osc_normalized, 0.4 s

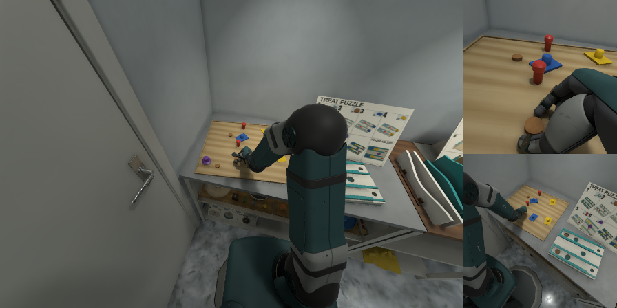R 544 224 20, 16 54 -82, 96 -27 0, 20, tips 16 22 125, 15 71 126, 6 44 74. Base. Camera 16 183 678, 64 9 -76, 14 -99 0

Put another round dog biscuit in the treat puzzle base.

[0.000, 0.000, 0.000, 0.000, 0.000, 0.000, 0.79, 0.003, 0.018, 0.001, 0.001, -0.038, 0.001, 0.000, 0.000, 0.000, 0.000, 0.000, 0.000]
